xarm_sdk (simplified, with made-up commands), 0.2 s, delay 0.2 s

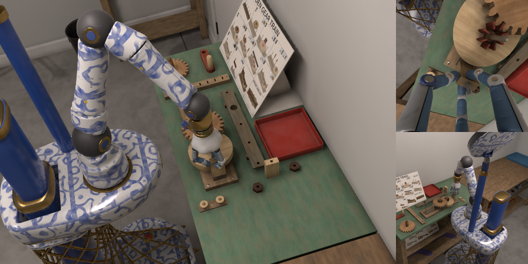R 384 -82 943, 6 -1 -100, 100 1 6, 18, tips 0 -15 145, 15 9 146, -15 9 146. Base. Camera 268 -951 2092, 7 66 -75, 96 -25 -13
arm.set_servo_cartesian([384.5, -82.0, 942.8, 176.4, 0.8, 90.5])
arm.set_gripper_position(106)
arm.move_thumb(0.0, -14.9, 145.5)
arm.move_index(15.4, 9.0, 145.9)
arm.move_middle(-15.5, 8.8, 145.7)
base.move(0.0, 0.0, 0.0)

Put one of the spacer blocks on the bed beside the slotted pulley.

arm.set_servo_cartesian([384.6, -81.9, 935.6, 176.2, 0.7, 90.5])
arm.set_gripper_position(105)
arm.move_thumb(0.0, -15.9, 145.4)
arm.move_index(16.6, 9.1, 145.9)
arm.move_middle(-16.5, 9.0, 145.9)
